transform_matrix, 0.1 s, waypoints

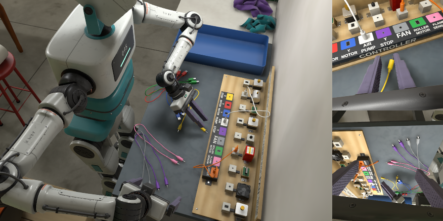R 373 -378 211, 12 56 -82, -98 21 0, 128. L 455 34 54, 69 -15 -71, -21 -98 0, 28. Base. Camera 484 -726 1124, -15 58 -80, 97 26 1
right matrix: -0.175 -0.977 0.120 0.373 -0.798 0.212 0.564 -0.378 -0.577 0.003 -0.817 0.211; gripper: 0.128
left matrix: 0.691 -0.207 0.693 0.455 -0.142 -0.978 -0.150 0.034 0.709 0.005 -0.705 0.054; gripper: 0.028
base: 0.000 0.000 0.000

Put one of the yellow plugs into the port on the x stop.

right matrix: -0.173 -0.977 0.128 0.373 -0.800 0.215 0.560 -0.378 -0.575 -0.005 -0.818 0.210
left matrix: 0.699 -0.202 0.686 0.456 -0.142 -0.979 -0.144 0.036 0.701 0.003 -0.713 0.051
